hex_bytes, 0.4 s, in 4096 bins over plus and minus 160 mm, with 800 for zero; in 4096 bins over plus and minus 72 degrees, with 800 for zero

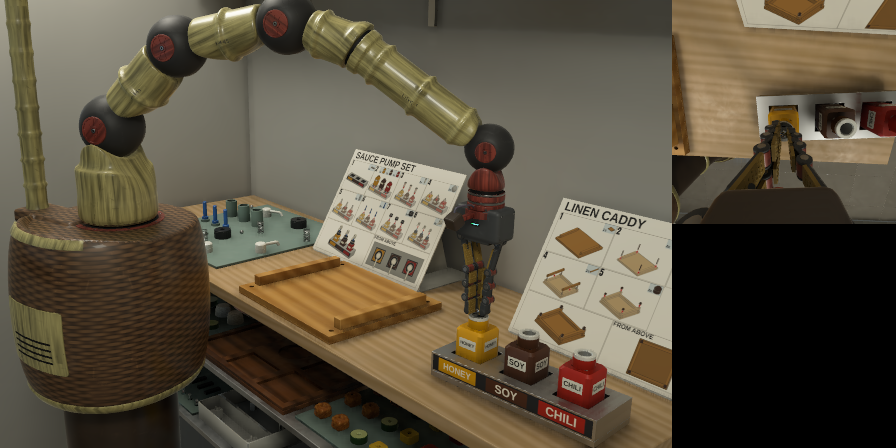R 255 517 1289, -1 100 0, 67 0 -74, 10. Base. Camera 664, 0 28 96, 100 0 0

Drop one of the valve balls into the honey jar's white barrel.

801804814800800800F13800800800
